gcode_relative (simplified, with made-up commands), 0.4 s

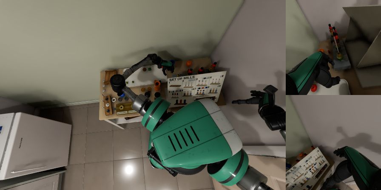R 328 -108 439, 16 52 -84, 87 -47 -13, 96, tips 15 -12 123, 21 106 124, 4 106 125, -13 107 122, -28 104 102. L 430 344 102, -15 -32 -93, -82 56 -6, 27, tips 15 -18 124, 15 -76 126, 6 -43 73, -10 -41 65, -22 -40 56. Base. Camera -104 110 1070, 24 28 -93, 59 -80 -9

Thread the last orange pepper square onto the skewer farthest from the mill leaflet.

T2 G91 G1 X-33.4 Y28.5 Z-15.0 A5.3 B-3.5 C-14.9 S27.6
T2 M100 (little) -0.4 0.1 1.6
